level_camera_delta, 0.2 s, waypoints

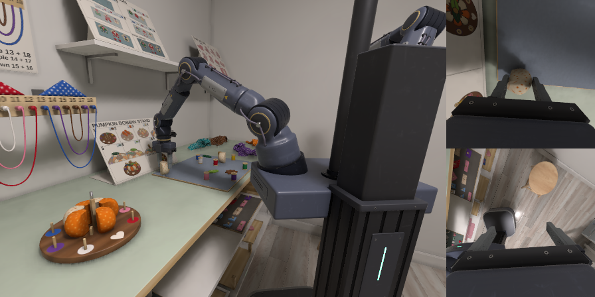R 673 6 1063, 0 100 0, 99 0 11, 110. L -282 323 968, 0 100 0, 92 0 -40, 50. Base. Camera 378, 1 23 97, 100 -3 0

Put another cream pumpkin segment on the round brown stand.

R500500500500500500500 L500500500500500500489 B500500500
